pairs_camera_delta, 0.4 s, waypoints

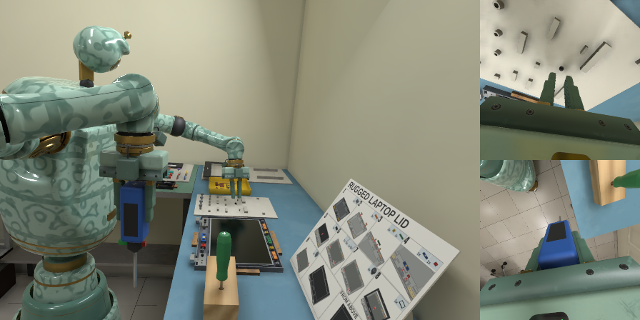R -197 101 606, -7 98 21, 100 7 -3, 42. L -16 152 1378, 3 100 -5, 93 -1 36, 17. Base. Camera 488, 7 -97 -21

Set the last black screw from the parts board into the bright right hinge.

R: position x=+0 y=-1 z=+0 grip=-10 | L: position x=+0 y=+2 z=+2 rotation rx=-16.2 ry=+3.7 rz=-4.8 | base forward=+0 left=+0 turn_left=+0.0
